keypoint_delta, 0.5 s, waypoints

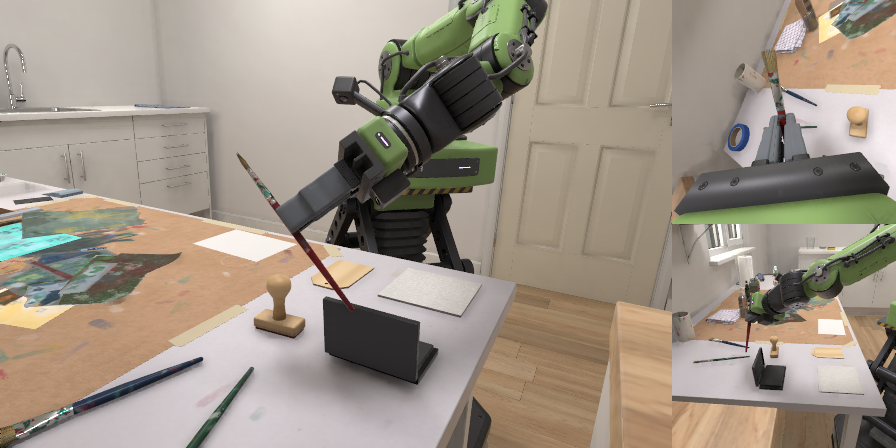R -40 125 446, -79 54 -29, -1 45 89, 9. Camera 1060, 1 28 96, 100 -2 0

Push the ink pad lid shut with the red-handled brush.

R515530520500504508500496492
